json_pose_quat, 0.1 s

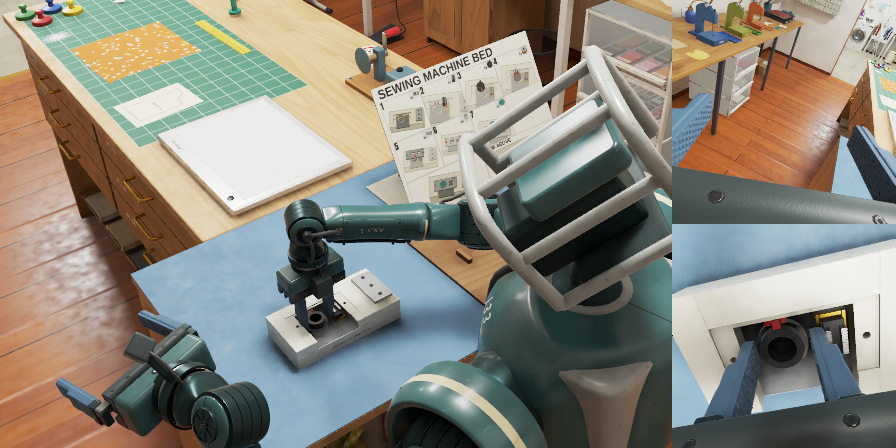R 536 -29 50, 0 0 -100, -24 -97 0, 41. L 398 415 405, 99 5 -17, 6 -100 7, 110. Base. Camera -286 704 1082, 57 -56 -60, -74 -67 -8
{"right": {"position": [0.536, -0.029, 0.050], "rotation": [0.001, -0.993, 0.122, 0.002], "gripper": 0.041}, "left": {"position": [0.398, 0.415, 0.405], "rotation": [0.008, 0.762, 0.046, 0.646], "gripper": 0.110}, "base": [0.000, 0.000, 0.000]}

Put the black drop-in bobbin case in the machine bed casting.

{"right": {"position": [0.536, -0.028, 0.049], "rotation": [0.002, -0.993, 0.121, 0.001], "gripper": 0.048}, "left": {"position": [0.398, 0.415, 0.404]}}
